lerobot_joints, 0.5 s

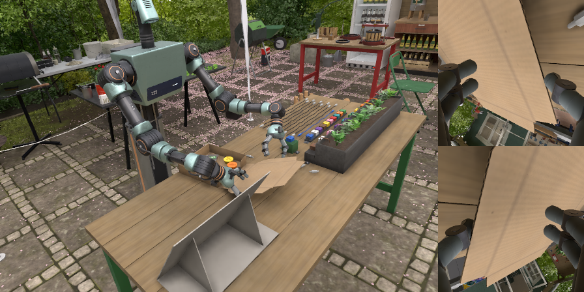R joints 29 1 64 45 -74 -127, 647 -94 79, 31 66 -68, -60 69 40, 75, tips 0 -47 146, 12 45 147, -12 45 147. L joints 28 11 67 54 -78 -129, 639 177 92, 32 -65 -69, 59 70 -39, 74, tips 0 46 146, 12 -45 147, -12 -45 147. Torso joints 748. Base. Camera 1230 -915 832, -57 66 -48, 78 62 -8
{"right_j1.pos": 29.4, "right_j2.pos": 1.2, "right_j3.pos": 63.8, "right_j4.pos": 44.7, "right_j5.pos": -74.2, "right_j6.pos": -127.4, "right_grip.pos": 59, "right_thumb_x.pos": 0.0, "right_thumb_y.pos": -46.8, "right_thumb_z.pos": 145.6, "right_index_x.pos": 11.5, "right_index_y.pos": 44.8, "right_index_z.pos": 146.6, "right_middle_x.pos": -11.5, "right_middle_y.pos": 44.9, "right_middle_z.pos": 146.6, "left_j1.pos": 28.3, "left_j2.pos": 11.4, "left_j3.pos": 66.5, "left_j4.pos": 53.9, "left_j5.pos": -77.9, "left_j6.pos": -128.5, "left_grip.pos": 59, "left_thumb_x.pos": 0.0, "left_thumb_y.pos": 46.3, "left_thumb_z.pos": 145.5, "left_index_x.pos": 11.5, "left_index_y.pos": -44.7, "left_index_z.pos": 146.6, "left_middle_x.pos": -11.5, "left_middle_y.pos": -45.3, "left_middle_z.pos": 147.0, "t1.pos": 748.1, "forward.pos": 0.0, "left.pos": 0.0, "turn_left.pos": 0.0}

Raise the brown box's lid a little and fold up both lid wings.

{"right_j1.pos": 28.0, "right_j2.pos": 4.6, "right_j3.pos": 65.7, "right_j4.pos": 47.8, "right_j5.pos": -75.2, "right_j6.pos": -127.6, "right_grip.pos": 58, "right_thumb_x.pos": 0.0, "right_thumb_y.pos": -45.0, "right_thumb_z.pos": 145.4, "right_index_x.pos": 11.5, "right_index_y.pos": 45.1, "right_index_z.pos": 146.6, "right_middle_x.pos": -11.5, "right_middle_y.pos": 45.3, "right_middle_z.pos": 146.6, "left_j1.pos": 27.1, "left_j2.pos": 8.2, "left_j3.pos": 69.1, "left_j4.pos": 50.6, "left_j5.pos": -77.9, "left_j6.pos": -126.6, "left_grip.pos": 59, "left_thumb_x.pos": 0.0, "left_thumb_y.pos": 46.0, "left_thumb_z.pos": 145.5, "left_index_x.pos": 11.5, "left_index_y.pos": -44.7, "left_index_z.pos": 146.9, "left_middle_x.pos": -11.5, "left_middle_y.pos": -45.1, "left_middle_z.pos": 147.0, "t1.pos": 748.1, "forward.pos": 4.8, "left.pos": 23.7, "turn_left.pos": 0.4}
